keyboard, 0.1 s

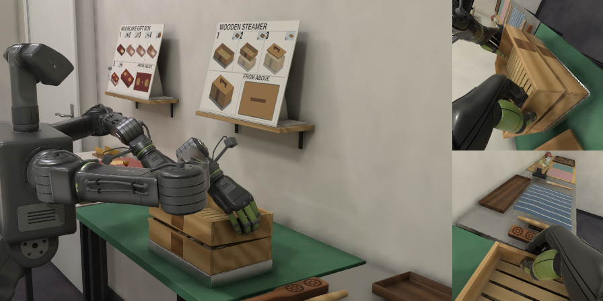R 60 457 1394, 36 89 27, 58 1 -81, 2, tips 15 43 124, 20 60 125, 4 60 124, -13 60 121, -28 59 109. L -153 453 1609, 36 90 25, -56 -1 83, 2, tips 15 -37 124, 21 -54 125, 4 -54 126, -12 -54 122, -28 -51 110. Base. Camera 597, 0 19 98, 100 0 0

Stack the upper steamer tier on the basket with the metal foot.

R> a1 f2 l1 x2 L> a1 f2 l1 x2
